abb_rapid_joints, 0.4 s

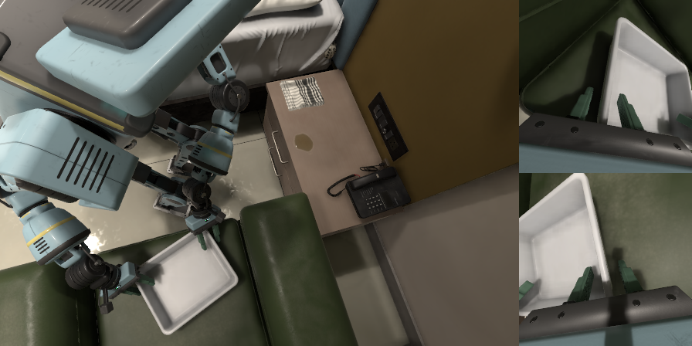R joints -21 -3 39 117 -128 42 -3, 145 -463 61, 53 -12 -84, -64 -71 -30, 45. L joints 74 -15 -112 68 2 -41 -88, 311 -278 58, 33 -64 -70, -63 -70 34, 45. Torso joints 285. Camera 434 -341 1049, -2 33 -94, 97 23 6
T_ROB_R: MoveAbsJ [-21.0,-2.7,38.5,117.0,-128.1,42.0,-3.1], vmax, fine, tool0;
T_ROB_R: g_MoveTo 45.3;
T_ROB_L: MoveAbsJ [74.4,-15.4,-111.7,68.0,2.4,-40.8,-88.2], vmax, fine, tool0;
T_ROB_L: g_MoveTo 44.7;
Set_torso [285.1];

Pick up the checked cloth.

T_ROB_R: MoveAbsJ [-22.3,-3.2,39.0,118.8,-127.6,42.6,-2.8], vmax, fine, tool0;
T_ROB_L: MoveAbsJ [75.1,-14.2,-110.9,71.8,3.6,-44.9,-87.8], vmax, fine, tool0;
